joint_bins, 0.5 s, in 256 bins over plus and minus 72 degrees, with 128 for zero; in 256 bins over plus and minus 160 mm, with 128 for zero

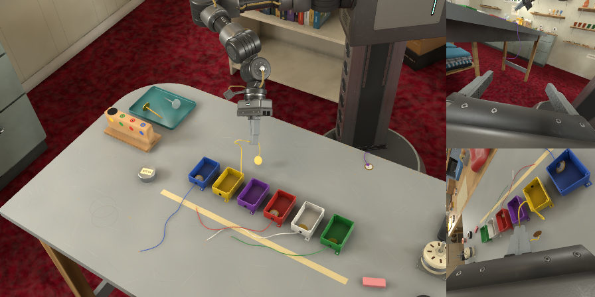R joints 88 94 -92 126 -47 -31 -13, 478 -540 964, 72 -13 -68, -61 -59 -53, 0. L joints 52 38 -98 69 -9 60 -143, 473 137 744, -14 -98 -13, -99 14 -3, 110. Torso joints 697. Camera 1514 -609 2062, -68 -2 -73, 7 99 -8

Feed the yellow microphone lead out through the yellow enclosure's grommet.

125 135 103 131 163 130 133 0 128 128 128 128 128 128 128 255 129
